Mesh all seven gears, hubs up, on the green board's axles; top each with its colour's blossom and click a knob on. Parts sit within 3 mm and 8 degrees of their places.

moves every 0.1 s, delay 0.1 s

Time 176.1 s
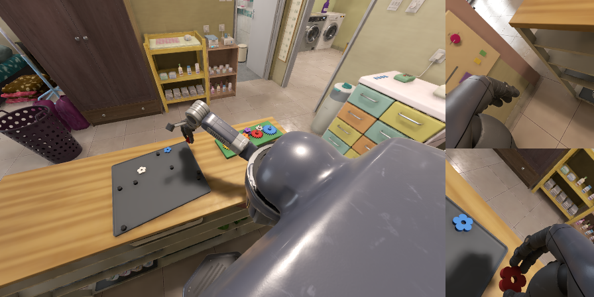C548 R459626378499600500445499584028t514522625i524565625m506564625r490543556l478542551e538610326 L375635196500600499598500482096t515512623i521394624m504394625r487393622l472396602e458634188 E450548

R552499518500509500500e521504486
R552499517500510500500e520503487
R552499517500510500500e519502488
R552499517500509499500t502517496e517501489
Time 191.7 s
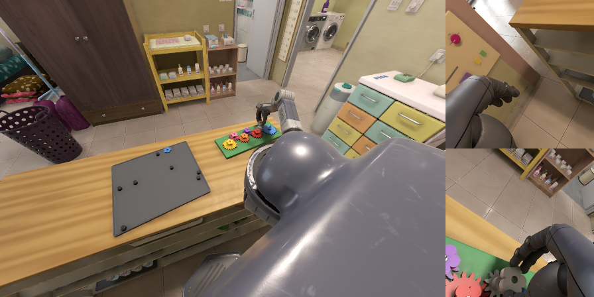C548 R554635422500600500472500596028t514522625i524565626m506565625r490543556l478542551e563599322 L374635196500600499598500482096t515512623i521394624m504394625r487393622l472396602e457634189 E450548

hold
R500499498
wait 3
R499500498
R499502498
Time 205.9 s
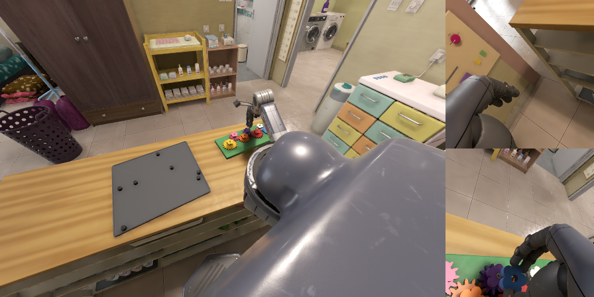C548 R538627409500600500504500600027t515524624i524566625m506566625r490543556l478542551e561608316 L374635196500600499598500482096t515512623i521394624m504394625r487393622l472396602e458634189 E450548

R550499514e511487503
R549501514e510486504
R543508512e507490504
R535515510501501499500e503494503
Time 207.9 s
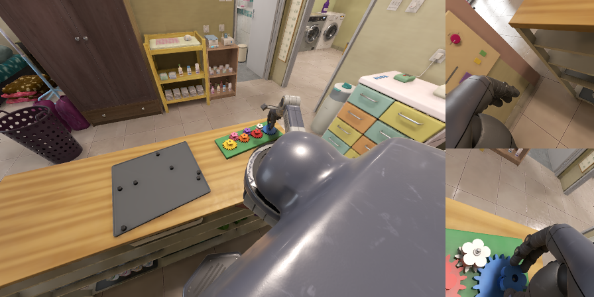C548 R569638419500600500505500600027t514524625i524566625m506566625r490543556l478542551e565602317 L374635196500600499598500482096t515512623i521394624m504394625r487393622l472396602e457634189 E450548

R500504498
R500506498
R500499499
hold
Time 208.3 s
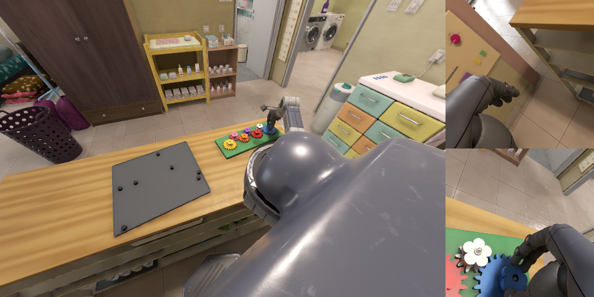C548 R569639419500600501505499600027t514524624i524566625m506566625r490543556l478542551e565603317 L374635196500600500598500482096t515512623i521394624m504394625r487393622l472396602e458634189 E450548

Rt502515496i498492498
hold
hold
hold
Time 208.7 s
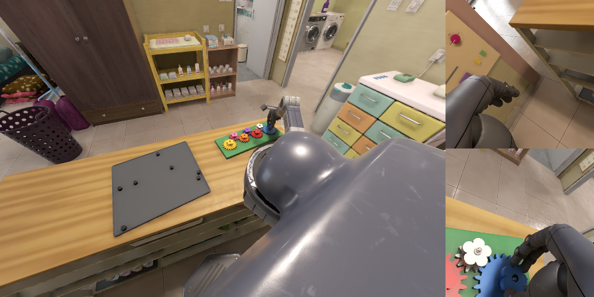C548 R569639419500600500505500600027t514524624i524566625m506566625r490543556l478542551e565603317 L374635196500600499598500482096t515512623i521394624m504394625r487393622l472396602e457634189 E450548

R500499498
R501499498
R502500498
hold
R501499499
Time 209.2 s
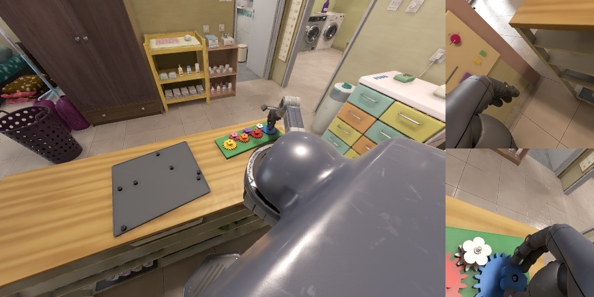C548 R569639419500600500505500600027t514524624i524566625m506566625r490543556l478542551e565603316 L374635196500600499598500482096t515512623i521394624m504394625r487393622l472396602e458634189 E450548

R500499500
hold
R499498499
R498499499
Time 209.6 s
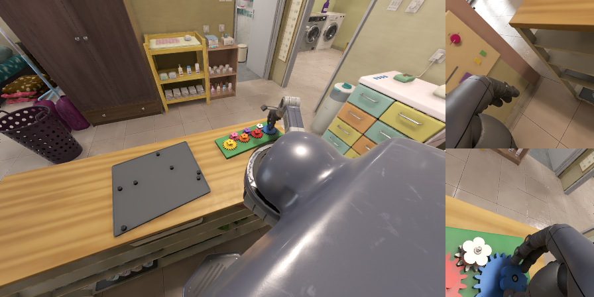C548 R569639419500600500505500600027t514524624i524566625m506566625r490543556l478542551e565603317 L374635196500600499598500482096t515512623i521394624m504394625r487393622l472396602e458634189 E450548

R499499498
R499499498
R500499497
R500500497
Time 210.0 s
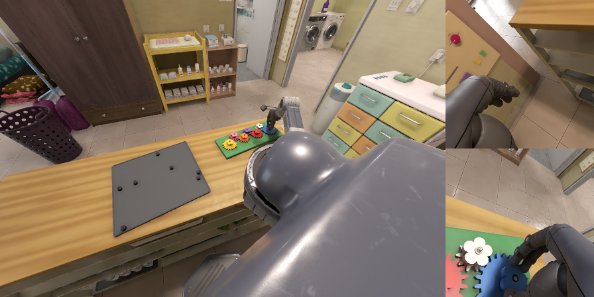C548 R569639419500600500505500600027t514524624i524566625m506566625r490543556l478542551e565603316 L374635196500600499598500482096t515512623i521394624m504394625r487393622l472396602e457634189 E450548

R501502498
R501503499
R500504499
R500503499
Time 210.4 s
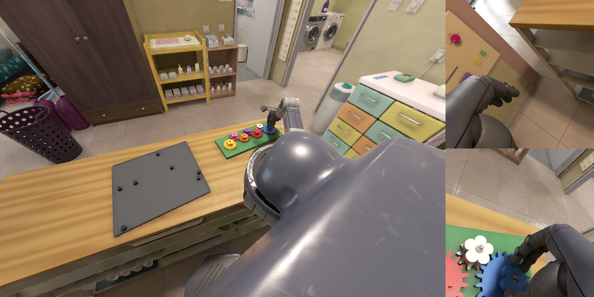C548 R569640418500600500505500600027t514524624i524566625m506566625r490543556l478542551e565604316 L374635196500600499598500482096t515512623i521394624m504394625r487393622l472396602e458634189 E450548

hold
R500501499
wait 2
R500500499t502510498i498495499m500495498
R500499499t500502500i500499500m500499500
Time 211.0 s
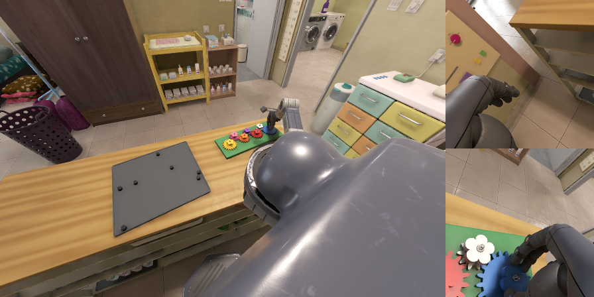C548 R569641419500600500505500600027t514524624i524566625m506566625r490543556l478542551e564604316 L374635196500600499598500482096t515512623i521394624m504394625r487393622l472396602e458634189 E450548

Rt500499500i500501500m500501500
Rt500498500i500502500m500503500
Rt500497500i500504500m500504500
Rt500497500m500504500
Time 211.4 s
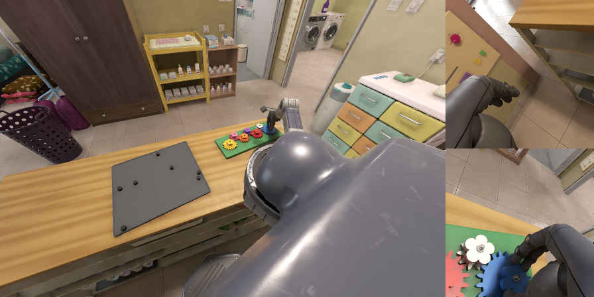C548 R569641419500600500505500600031t514522624i524568625m506567625r490543556l478542551e564604316 L374635196500600499598500482096t515512623i521394624m504394625r487393622l472396602e458634189 E450548

Ri500503500
Rt501500500i500503500m500503500r500498504l501498502
R500498498r500499503l501498505
R500497498r500498507l500499504
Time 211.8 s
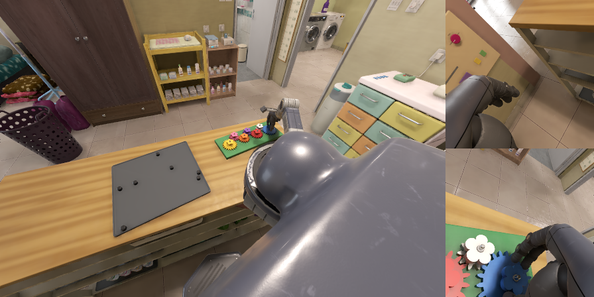C548 R569641419500600500505500600038t515520624i524572625m506572625r490542558l478540552e564604316 L374635196500600499598500482096t515512623i521394624m504394625r487393622l472396602e458634189 E450548

Ri499500500r500499504l500499503
Rm501500500r500500504l500500502
Rr500500502
Rr500500502l501500502
R500496498r500500502
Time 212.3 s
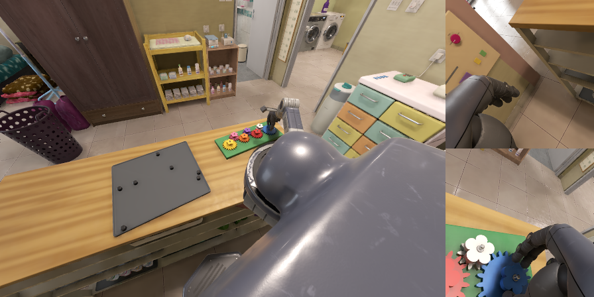C548 R569641418500600500505500600038t515520624i523573625m507573625r490541564l478540557e564604316 L374635196500600499598500482096t515512623i521394624m504394625r487393622l472396602e458634189 E450548

R500490498r500500502l500500502
R497479497l500500502
R491466494r500499501
R480466488500498500500
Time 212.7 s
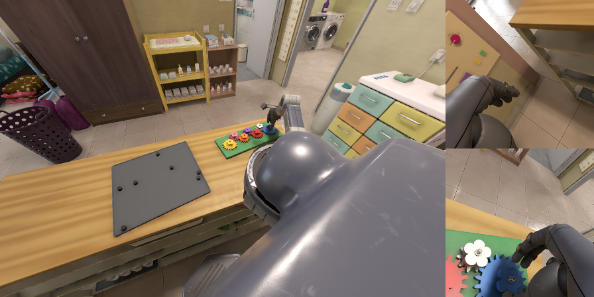C548 R568635418500600500505500600038t515520624i523573625m507573625r490541566l478539559e565603316 L374635196500600499598500482096t515512623i521394624m504394625r487393622l472396602e457634189 E450548

R466479481500495500500e501506493
R456491476500493500500e498513489
R452497474500492500500e494515489
R451499473499492500500
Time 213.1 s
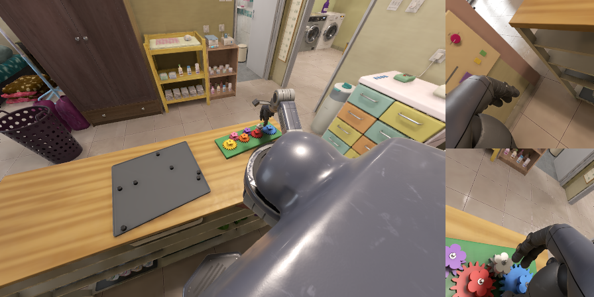C548 R552626410501600501497499600038t515520624i523573625m507573625r490540566l478539560e565605314 L374635196500600499598500482096t515512623i521394624m504394625r487393622l472396602e457634189 E450548

R452499473499493501500
R452500473500493501500
R452500474500493500500e490511494
R452499474499493500500e491508497
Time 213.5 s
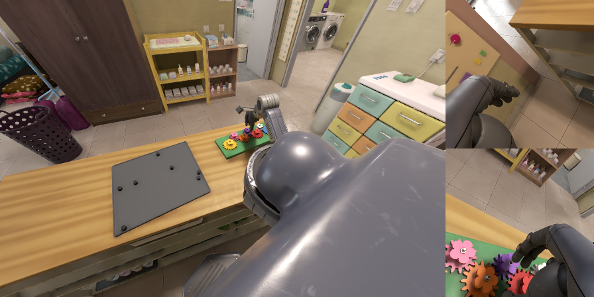C548 R531627398500600501486499599038t515520624i523573625m507573625r490540566l478539560e561612309 L374635196500600499598500482096t515512623i521394624m504394625r487393622l472396602e458634189 E450548

R452499474499493500500e489508499
R452499474500493501500e488508500
R452499474500493501500e488506502
R453499474500493500500e487505504
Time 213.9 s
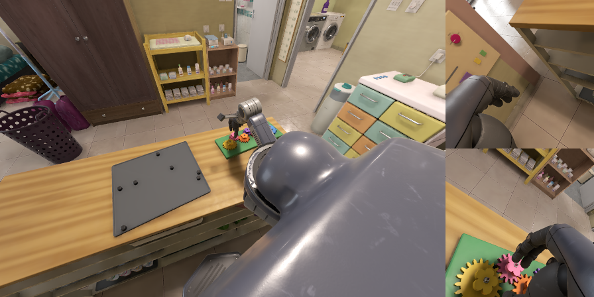C548 R510626387500600501476499597038t515520624i523573625m507573625r490540566l478539560e556616308 L374635196500600499598500482096t515512623i521394624m504394625r487393622l472396602e458634189 E450548

R453499474500493500500e486503506
R452500474499493500500e485502508
R452500474500493500500e484501510
R453500474500493500500e483500511
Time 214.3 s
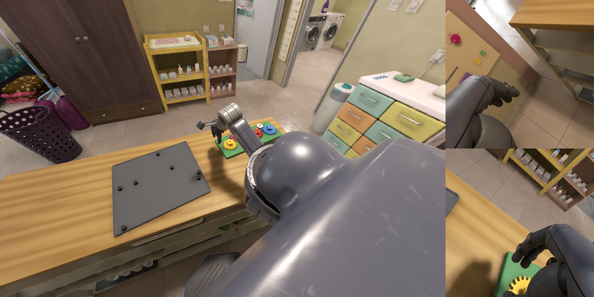C548 R489627376500600500466500594038t515520624i523573625m507573625r490540566l478539560e550618311 L374635196500600499598500482096t515512623i521394624m504394625r487393622l472396602e458634189 E450548

R453499474500493501500e482498513
R453499474500493501500
R453499474500493500500
R452499474500493500500
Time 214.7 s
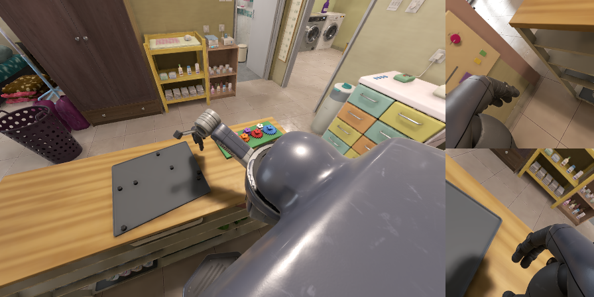C548 R468627365500600500456500590038t515520624i523573625m507573625r490540566l478539560e542617316 L374635196500600499598500482096t515512623i521394624m504394625r487393622l472396602e458634189 E450548

R452499475500493500500e473492516
R453499474500493501500e472491516
R453499474500493501500e470491514
R453500474500493500500e466491512
